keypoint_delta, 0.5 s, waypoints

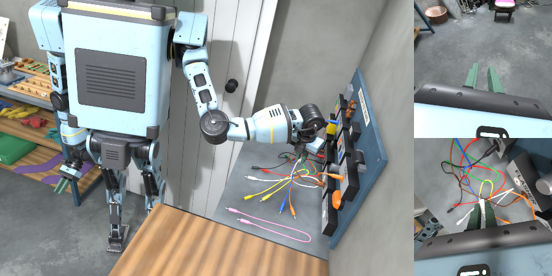R 423 644 834, 19 96 21, 75 0 -66, 10. L -606 1094 994, -33 55 -77, -84 20 50, 22. Base. Camera 1598, 6 58 82, 99 -11 0

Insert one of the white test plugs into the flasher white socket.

R490520502570489473534489474 L500500500 B500500500
